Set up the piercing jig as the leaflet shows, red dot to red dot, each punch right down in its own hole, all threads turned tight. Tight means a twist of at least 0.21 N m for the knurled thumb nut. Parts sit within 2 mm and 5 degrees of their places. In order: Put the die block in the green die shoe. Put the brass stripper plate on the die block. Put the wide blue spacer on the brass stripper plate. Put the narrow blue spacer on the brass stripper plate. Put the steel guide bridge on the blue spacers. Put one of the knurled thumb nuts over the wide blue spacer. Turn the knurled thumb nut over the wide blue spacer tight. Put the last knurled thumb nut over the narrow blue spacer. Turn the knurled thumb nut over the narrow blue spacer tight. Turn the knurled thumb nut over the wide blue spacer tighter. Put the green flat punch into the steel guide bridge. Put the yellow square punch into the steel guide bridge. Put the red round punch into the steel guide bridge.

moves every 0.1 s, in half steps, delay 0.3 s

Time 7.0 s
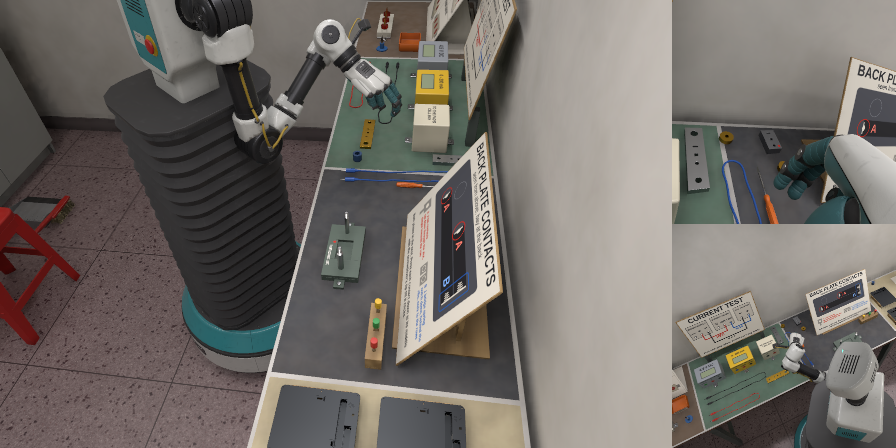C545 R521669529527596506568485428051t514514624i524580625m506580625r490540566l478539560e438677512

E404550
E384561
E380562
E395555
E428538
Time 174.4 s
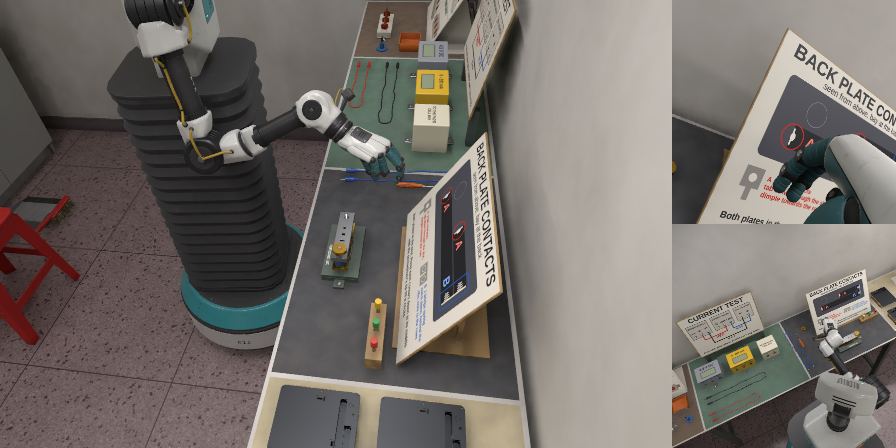C545 R517678472532594487580466451044t515518624i523576625m506577625r490540566l479539559e409673499

R553532560492490536500
R563540570489486543500
R571542566488482541500
R575544553490480535500
R578546529493476524500
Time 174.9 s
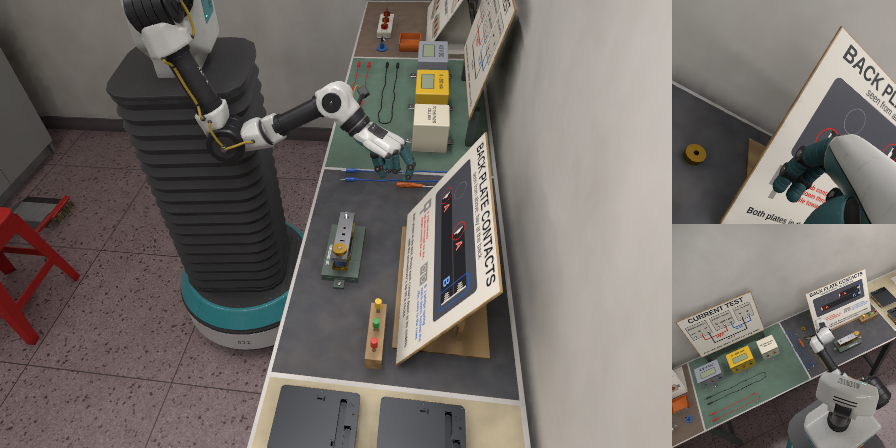C545 R526685482510598483589483458044t515518624i523576625m506577625r490540566l479539559e427671515

R581546511495472514500
R581548494497468505500
R579548485500470500500
R560542481501480498500
R538532485501492496500
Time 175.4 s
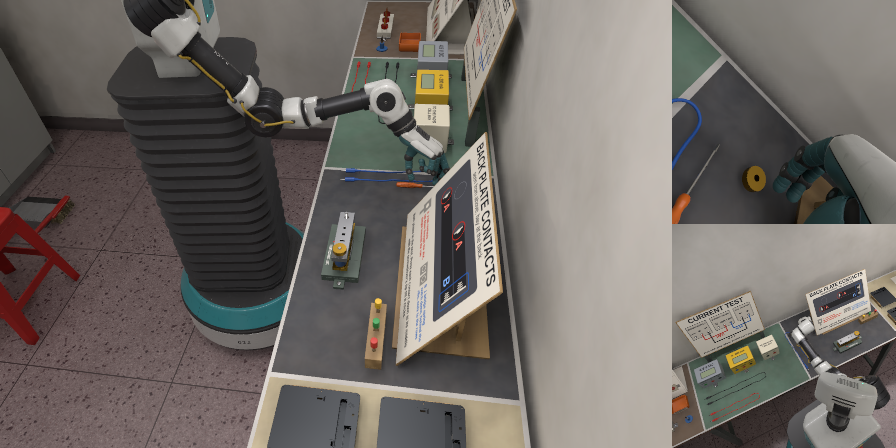C545 R546698489494597476598501481044t515518624i523576625m506577625r490540566l479539559e448659519

R516518492
hold
hold
hold
R497508500
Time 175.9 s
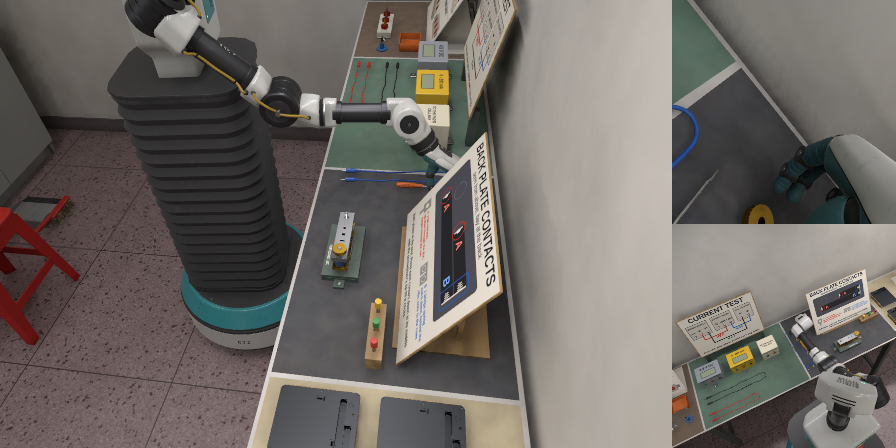C545 R556706485497597476600500490044t515518624i523576625m506577625r490540566l479539559e456652515

R496520502
R496526502
R498520503
R499510502
hold
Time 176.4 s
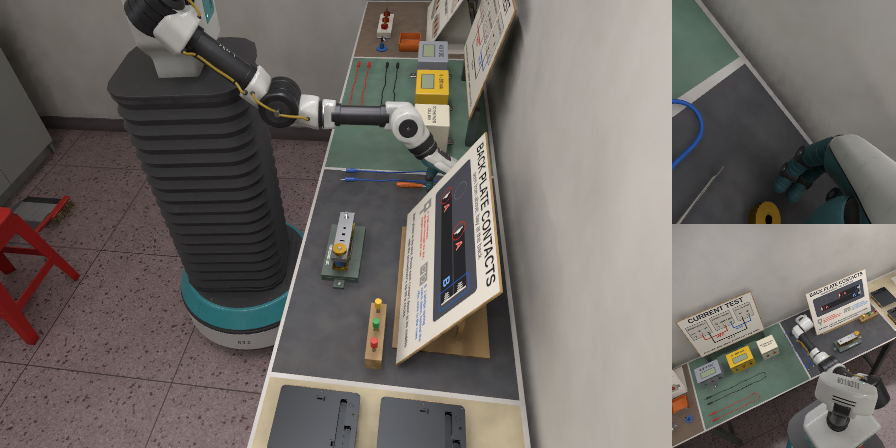C545 R556710485498597476600500490044t515518624i523576625m506577625r490540566l479539559e456652515

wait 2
Rt500505500i500496500m500495500
hold
Ri500496500m500495500
Rt500503500i500496500m500495500
Rt500503500i500496500m500495500
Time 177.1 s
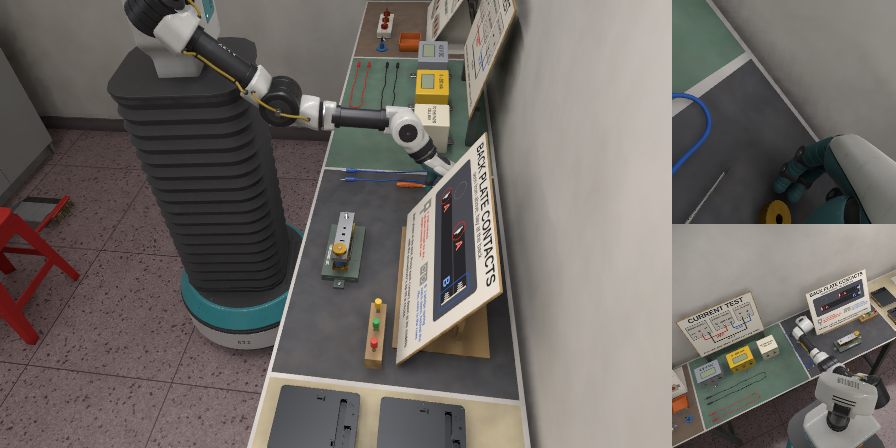C545 R556711485498597476600500490040t515520624i523574625m506574625r490540566l479539559e456652515

Ri500496500m500495500
Rt500503500i500496500m500495500
Rt500503500i500496500m500495500
Ri500496500m500495500
Rt500498500i500496500m500500499
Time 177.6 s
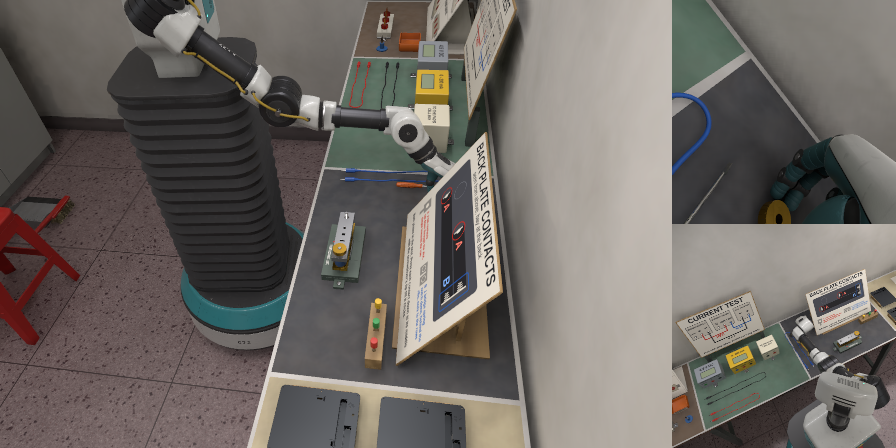C545 R556711485498597476600500490028t515524624i523569625m506567625r490540566l479539559e456652515

Ri500496500m500501499
R496498502i500495500
Rt500505499i500499499m500497499
Rt501512498i499496498m500493498r500500498l500500498
Rt501518496i499493497m499491497r500500497
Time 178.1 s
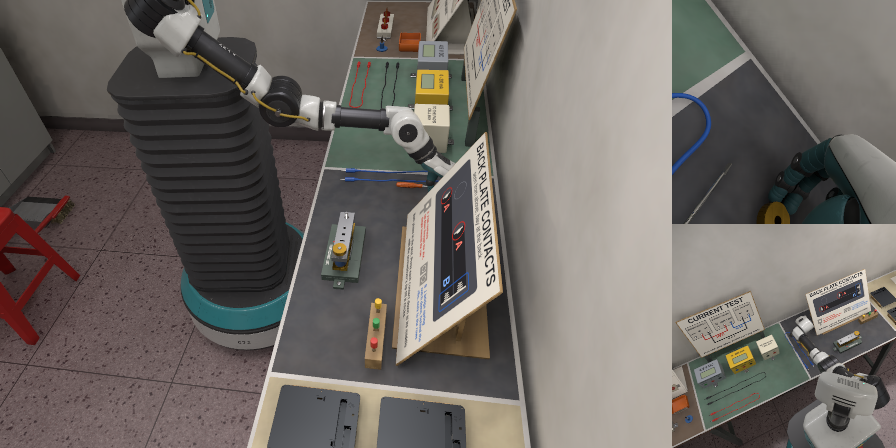C545 R556711485498597476600500490026t515523624i524564626m506565625r490540566l479539559e456652515

Ri499492498l501500497
R499490502r500500497
R499480502i499492498r500500497l501501498
R499468502l500500498
R499456502r500500497l500500498
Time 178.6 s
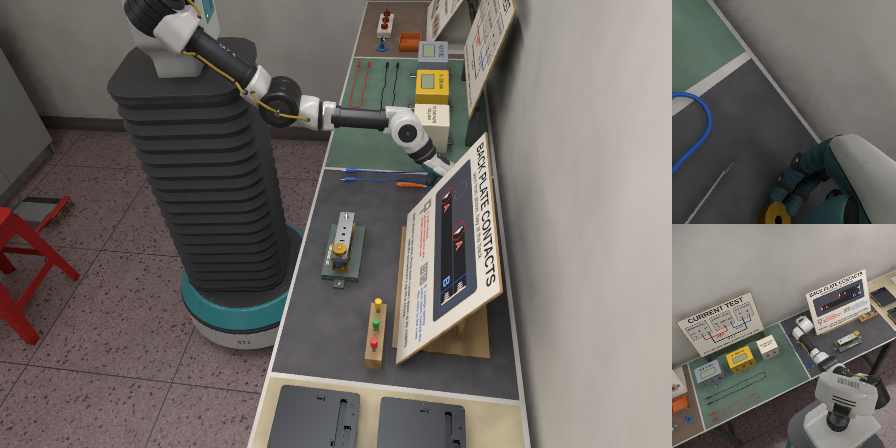C545 R556711485498597476600500490022t515526624i524564625m506562624r490540563l479539557e456652515

R499460502
R499476502r500501497l500501498
hold
hold
R499494502r500501498l500501498
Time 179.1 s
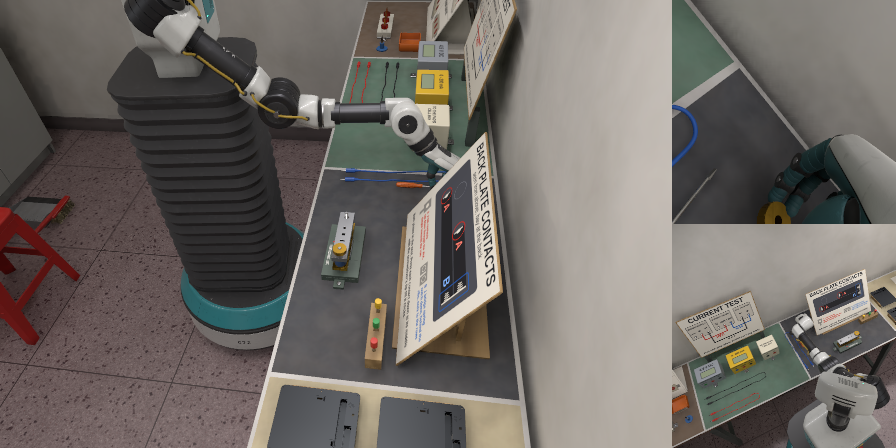C545 R556704485498597476600500490022t515526624i524564625m506562624r490540559l479540554e455653515

hold
R485486507500498500500
R461474514500492500500r499502499
R438460522500486500500
R425448525500482500500
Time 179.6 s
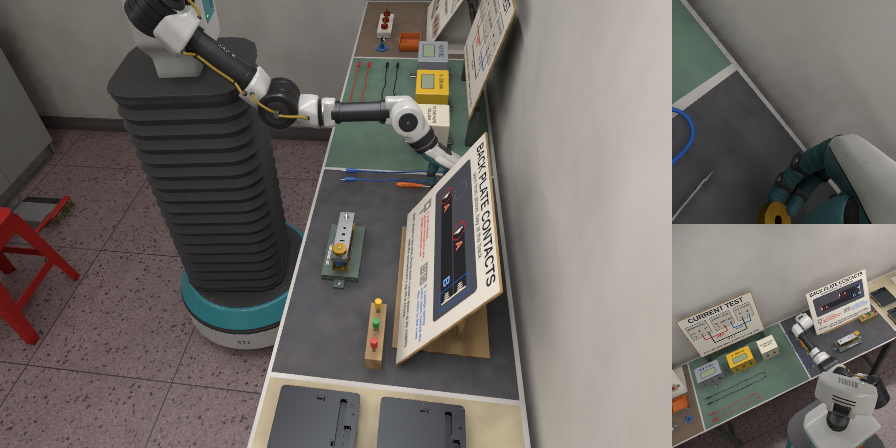C545 R555703486498597476600500491022t515526624i524564625m506562624r490542556l478541551e454654515

R428438525500480500500
R452430512498478499500
R477430498497470498500
R490450486496452495500
R493472475495436494500
